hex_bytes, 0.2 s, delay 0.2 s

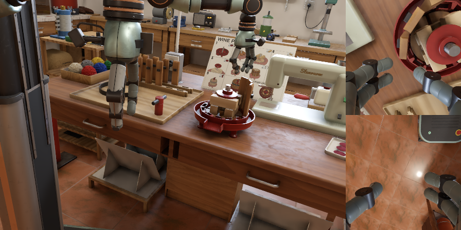R -72 191 425, -1 100 -9, 1 9 100, 54, tips 0 -36 145, 12 35 146, -12 35 146. L 284 253 1049, 5 100 4, -83 6 -56, 26, tips 0 22 145, 12 -21 146, -12 -21 146. Base. Camera 470, 3 41 91, 100 -8 0

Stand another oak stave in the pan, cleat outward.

8018077FD80080080090680080080080080080080080080052F7F680F7E780870BBD680080080E800800800800800800800800800
